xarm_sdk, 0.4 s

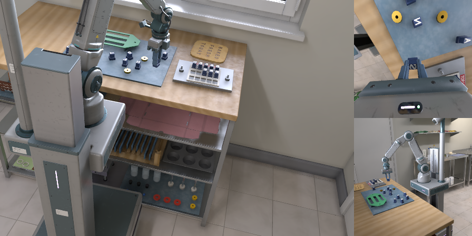R 419 -196 96, -1 1 -100, 96 -29 -2, 20. Base. Camera -948 -418 971, 76 5 -65, 17 -98 11
arm.set_servo_cartesian([418.8, -195.7, 96.0, -179.0, -0.5, 73.3])
arm.set_gripper_position(153)
base.move(0.0, 0.0, 0.0)

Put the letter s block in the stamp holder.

arm.set_servo_cartesian([425.7, -212.7, 101.3, -178.8, -1.6, 91.6])
arm.set_gripper_position(0)
